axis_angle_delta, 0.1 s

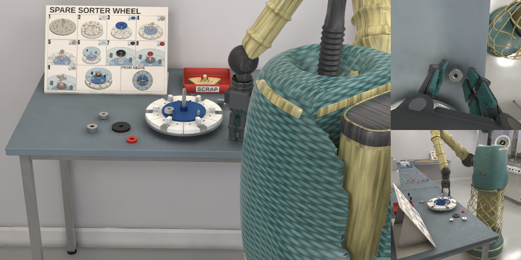R 551 -234 29, -1 -1 -100, -53 85 0, 45. Base. Camera -723 932 958, 69 -54 -47, -61 -79 2

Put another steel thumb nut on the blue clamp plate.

position: 0.0 0.0 0.0; gripper: 0.5
base: 0.0 0.0 0.0
